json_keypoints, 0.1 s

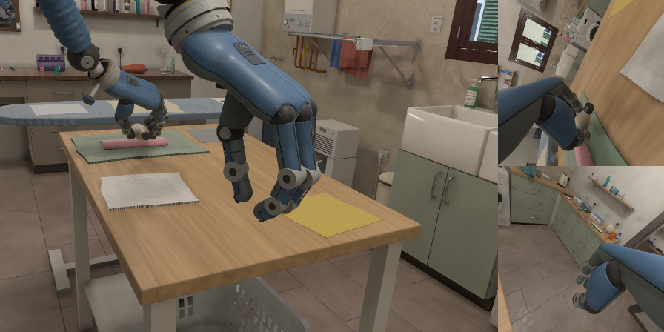R 729 -354 223, 0 0 -100, 54 -84 0, 29, tips 27 47 198, 37 102 200, 7 102 200, -22 102 194. L 805 504 88, 15 49 -86, -98 17 -8, 37, tips 27 -42 198, 37 -105 200, 7 -104 200, -22 -99 194. Camera 423 -839 448, 48 82 -31, 87 -48 7
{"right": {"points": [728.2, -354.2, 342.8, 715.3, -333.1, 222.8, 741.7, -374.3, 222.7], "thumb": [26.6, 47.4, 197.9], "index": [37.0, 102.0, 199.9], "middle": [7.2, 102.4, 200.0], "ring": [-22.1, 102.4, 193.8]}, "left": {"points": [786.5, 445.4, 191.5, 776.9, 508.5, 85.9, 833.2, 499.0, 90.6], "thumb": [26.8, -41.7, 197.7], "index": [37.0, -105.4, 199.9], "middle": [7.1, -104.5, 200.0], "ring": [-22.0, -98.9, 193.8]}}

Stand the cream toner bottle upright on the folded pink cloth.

{"right": {"points": [729.2, -353.2, 342.4, 716.2, -332.4, 222.4, 742.7, -373.6, 222.4], "thumb": [25.9, 47.7, 198.7], "index": [37.0, 101.5, 200.0], "middle": [7.1, 102.2, 199.5], "ring": [-22.1, 102.3, 193.8]}, "left": {"points": [784.4, 468.6, 202.7, 785.5, 517.7, 91.2, 827.4, 515.3, 98.7], "thumb": [27.5, -57.6, 194.0], "index": [36.7, -96.0, 197.7], "middle": [7.4, -97.8, 197.8], "ring": [-22.0, -98.8, 193.9]}}
